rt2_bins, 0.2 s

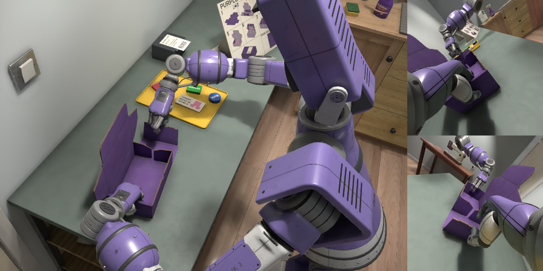R 498 -152 66, 1 26 -97, 2 97 26, 13, tips 18 30 103, 17 72 107, 6 43 74, -10 40 66. L 455 141 44, 4 -21 -98, -2 98 -21, 3, tips 17 -39 123, 24 -58 125, 7 -57 124, -10 -44 55. Base. Camera 155 612 994, 16 -64 -75, -94 -33 8

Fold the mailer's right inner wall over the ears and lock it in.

0 127 134 130 116 129 127 197 128 125 129 128 130 128 128 128 128 128 128 128 128 128 128 128 128 128 255 128 128 128 128 128 128 128 128 128 128 128 128 128 128 128
